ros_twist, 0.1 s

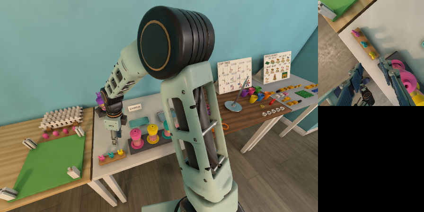R 407 278 179, -2 14 -99, 98 -21 -5, 45. Base. Camera 3 122 740, 74 -12 -66, -16 -99 0

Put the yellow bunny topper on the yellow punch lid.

twist: {linear: {x: -0.007, y: 0.014, z: -0.179}, angular: {x: 0.12, y: -0.14, z: 0.90}}
gripper: {position: 0.045}
cmd_vel: {linear: {x: 0.000, y: 0.000}, angular: {z: 0.00}}
